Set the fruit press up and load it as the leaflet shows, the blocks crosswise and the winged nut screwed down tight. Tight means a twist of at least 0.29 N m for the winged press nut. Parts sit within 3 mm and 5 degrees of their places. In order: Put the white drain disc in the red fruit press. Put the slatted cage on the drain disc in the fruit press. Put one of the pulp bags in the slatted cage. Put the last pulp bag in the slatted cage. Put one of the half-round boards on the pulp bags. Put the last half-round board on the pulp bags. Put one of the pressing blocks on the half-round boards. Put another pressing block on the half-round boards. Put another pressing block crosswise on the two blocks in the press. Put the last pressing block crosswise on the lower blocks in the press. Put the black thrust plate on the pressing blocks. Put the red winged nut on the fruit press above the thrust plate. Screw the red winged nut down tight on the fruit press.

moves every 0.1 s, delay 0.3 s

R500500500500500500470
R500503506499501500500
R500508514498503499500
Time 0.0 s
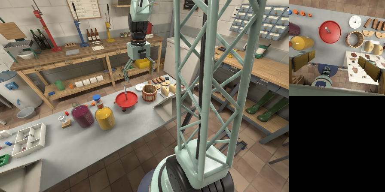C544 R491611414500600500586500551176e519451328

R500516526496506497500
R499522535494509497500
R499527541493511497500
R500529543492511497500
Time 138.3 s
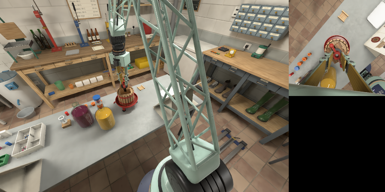C544 R457632431500600500591500459033e496468352

hold
hold
hold
R500501500
R500499500500501500540
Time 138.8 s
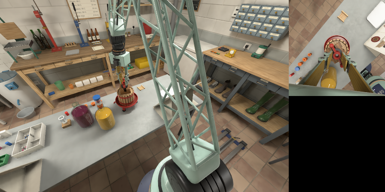C544 R457631431500600500590500457047e496468352

R500492500500501500540
R500483500500500500540
R501471498500500500540
R503463495500500500540
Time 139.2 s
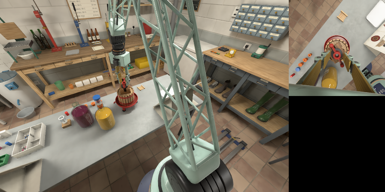C544 R457631431500600500590500456065e496468352

R506461487499500500540
R509465482499500500540
R509472482499500500540
R508477484499500500539
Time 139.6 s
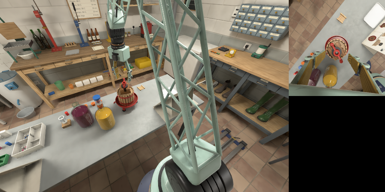C544 R457620430500600501590500456109e500463346

R505485490
R503491493
R502496497
R501499499499500499500
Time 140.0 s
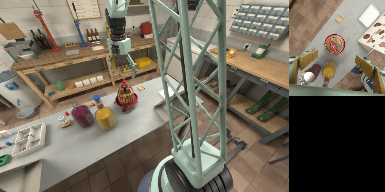C544 R461607422499600501590501456166e506456334

hold
hold
hold
hold
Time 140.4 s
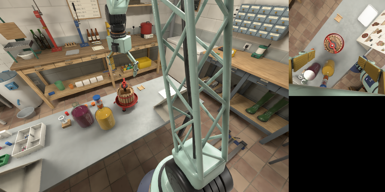C544 R462604421500600500590501456176e507455332

R500501500
hold
hold
hold
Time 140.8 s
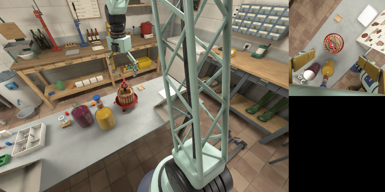C544 R462604421500600500590500456176e506455332

hold
hold
hold
hold
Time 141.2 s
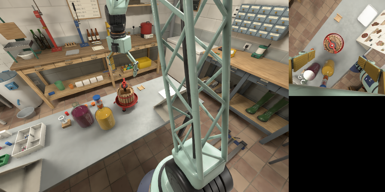C544 R462604421500600500590500456176e506455333

hold
hold
hold
hold
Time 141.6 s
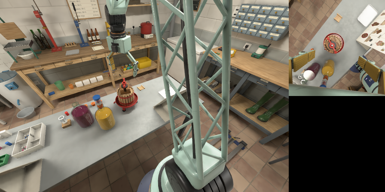C544 R462604421500600500590500456176e506455332

done
